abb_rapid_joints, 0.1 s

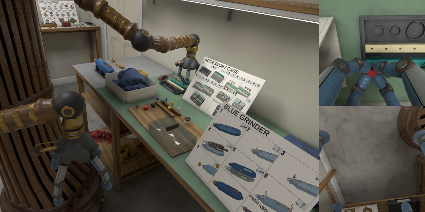R joints 86 37 -104 118 37 -104 -58, 503 -303 57, 0 0 -100, 0 100 0, 195, tips 0 -110 179, 109 0 179, 0 109 179, -109 0 179. L joints 1 57 80 69 -56 -87 -59, 652 654 67, 0 0 -100, -99 -15 0, 14, tips 0 17 178, 17 0 178, 0 -16 178, -17 1 178. Torso joints 456. Base. Camera 903 -734 663, -26 83 -50, 94 34 7
T_ROB_R: MoveAbsJ [85.7,36.8,-103.6,118.1,37.0,-104.5,-58.1], vmax, fine, tool0;
T_ROB_R: g_MoveTo 195.4;
T_ROB_R: Set_thumb [0.0,-109.6,178.9];
T_ROB_R: Set_index [109.4,0.0,179.0];
T_ROB_R: Set_middle [0.0,109.4,179.0];
T_ROB_R: Set_ring [-109.4,0.0,179.0];
T_ROB_L: MoveAbsJ [0.9,57.2,79.5,68.8,-55.8,-86.9,-59.0], vmax, fine, tool0;
T_ROB_L: g_MoveTo 13.7;
T_ROB_L: Set_thumb [0.0,17.3,178.0];
T_ROB_L: Set_index [16.5,0.1,177.8];
T_ROB_L: Set_middle [-0.4,-16.0,178.3];
T_ROB_L: Set_ring [-17.0,0.6,178.1];
Set_torso [455.5];
Set_base [0.0,0.0,0.0];

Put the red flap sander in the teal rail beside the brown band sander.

T_ROB_L: MoveAbsJ [1.1,56.9,79.5,68.3,-55.5,-86.4,-58.8], vmax, fine, tool0;
T_ROB_L: g_MoveTo 0.0;
T_ROB_L: Set_thumb [0.0,13.1,175.9];
T_ROB_L: Set_index [10.0,-0.7,174.5];
T_ROB_L: Set_middle [0.4,-9.5,175.1];
T_ROB_L: Set_ring [-10.7,1.5,174.9];
Set_base [0.1,-0.1,0.0];
